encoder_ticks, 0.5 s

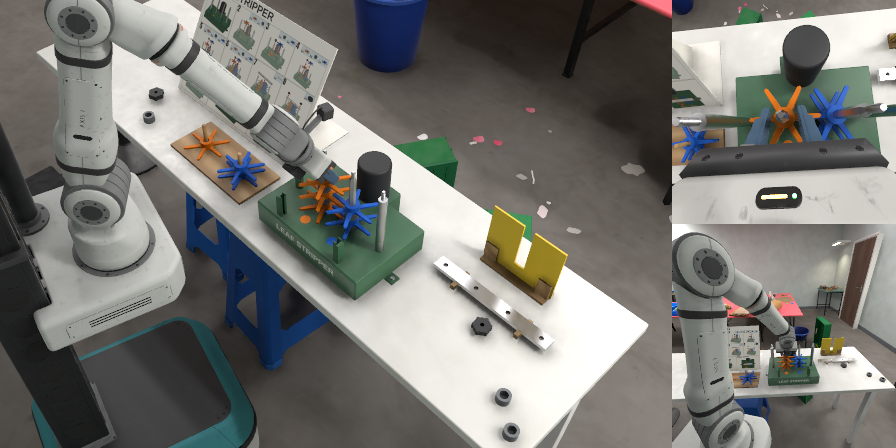R joints 27 4 135 55 26 91, 480 -125 160, 52 13 -84, 25 -97 0, 37. Torso joints 431. Base. Camera -46 -1087 1252, 33 57 -75, 87 -49 1
2355,2098,3579,2678,2339,3084,37,431,0,0,2048

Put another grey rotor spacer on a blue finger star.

2472,1997,3599,2557,2401,3212,37,431,0,0,2048
